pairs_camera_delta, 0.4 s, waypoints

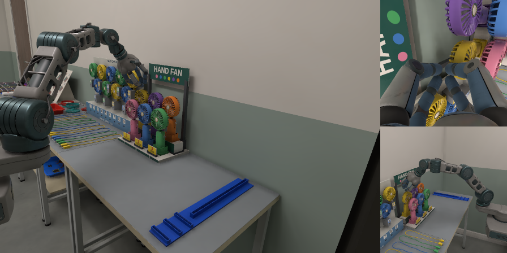R -248 -224 1168, 40 61 69, -91 35 22, 14, tips 0 -17 158, 17 0 157, 0 17 158, -17 0 158. Base. Camera 464, 7 -95 -30

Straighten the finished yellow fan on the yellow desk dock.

position x=+2 y=+9 z=+3 rotation rx=-0.1 ry=+0.1 rz=-0.2 grip=+1 thumb thumb_x=+0 thumb_y=+0 thumb_z=+0 index index_x=+0 index_y=+0 index_z=+0 middle middle_x=+0 middle_y=+0 middle_z=+0 ring ring_x=+0 ring_y=+0 ring_z=+0 | base forward=+0 left=+0 turn_left=+0.0
